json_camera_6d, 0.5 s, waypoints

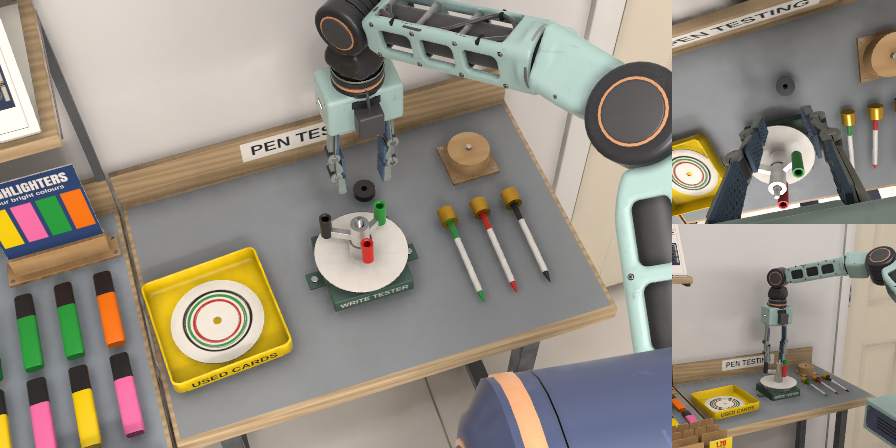R 35 -70 1320, 5 56 83, 95 -28 13, 48. Base. Camera 1159, -6 -56 -83
{"arm": {"position": [0.035, -0.070, 1.320], "rotation": [-0.307, -0.777, 0.549, 0.950, -0.281, 0.133], "gripper": 0.048}, "base": [0.000, 0.000, 0.000]}

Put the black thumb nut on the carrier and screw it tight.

{"arm": {"position": [0.037, -0.075, 1.368], "rotation": [-0.474, -0.719, 0.508, 0.879, -0.418, 0.227], "gripper": 0.048}, "base": [0.000, 0.000, 0.000]}
